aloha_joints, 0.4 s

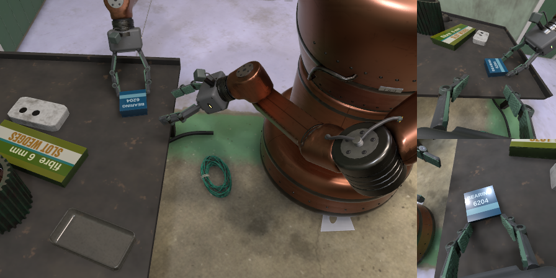R joints -42 56 24 90 -54 46 -101, 310 -620 23, 41 30 -86, 59 -81 0, 78. L joints 95 -8 -110 90 -2 -48 -90, 356 -445 76, 17 -80 -57, -98 -21 0, 95. Torso joints 10. Camera 951 -13 861, -54 -29 -79, -47 88 0
[1.664, -0.137, -1.926, 1.572, -0.037, -0.839, -1.576, 0.69, -0.729, 0.980, 0.418, 1.566, -0.938, 0.802, -1.769, 0.56, 0.010]

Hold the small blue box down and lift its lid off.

[1.664, -0.138, -1.926, 1.571, -0.036, -0.838, -1.576, 0.69, -0.725, 0.983, 0.413, 1.568, -0.941, 0.797, -1.763, 0.53, 0.009]
